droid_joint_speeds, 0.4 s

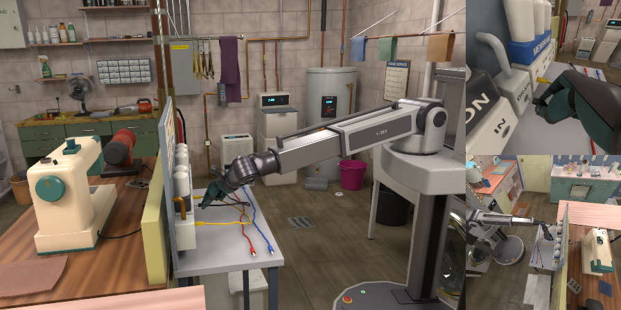R joints -18 81 201 -49 -63 129, 832 119 76, 58 8 -81, 13 -99 0, 0, tips 15 37 122, 16 61 122, 7 32 72, -8 29 65, -17 31 57. Torso joints 699. Base. Camera 727 1209 591, 0 -96 -30, -100 1 -4

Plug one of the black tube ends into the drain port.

[0.00, 0.01, 0.020, 0.00, 0.00, -0.01, 1.00, 0.000, 0.000, 0.000, 0.000, 0.000, 0.000, 0.000, 0.000, 0.000, 0.000, 0.000, 0.000, 0.000, 0.000, 0.000, 0.000, 0.000, 0.000, 0.000]
